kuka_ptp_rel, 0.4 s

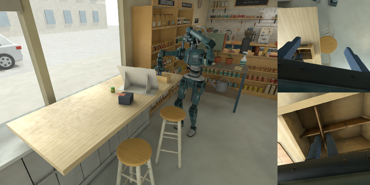R joints 97 14 -101 56 102 -86 25, 593 -101 1072, 0 1 -100, -28 96 1, 16. L joints 131 19 -71 92 -45 115 -90, 285 44 1393, 0 0 -100, 0 100 0, 110. Torso joints 484. Base. Camera 1977 1142 1739, -58 -69 -43, -76 65 -1

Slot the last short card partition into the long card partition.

R: PTP_REL {A1 6.43, A2 3.73, A3 0.56, A4 3.59, A5 3.24, A6 -4.80, A7 5.34}
L: PTP_REL {A1 0.02, A2 -0.22, A3 -0.06, A4 -0.21, A5 -0.05, A6 0.02, A7 -0.03}
